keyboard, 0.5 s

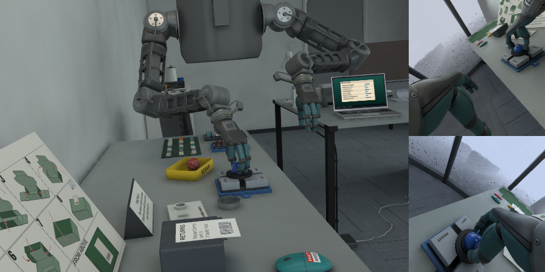R 72 326 1070, 0 100 -1, 35 -1 -94, 38, tips 15 18 124, 24 71 125, 6 70 125, -10 43 56. L 316 259 1258, 0 100 -1, -7 1 100, 88, tips 15 5 124, 24 -98 125, 6 -99 125, -10 -40 66. Base. Camera 391, -2 21 98, 100 8 0

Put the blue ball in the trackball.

R> z5 thumb -2 -17 2 index 1 9 1 middle 0 8 1 L> x1
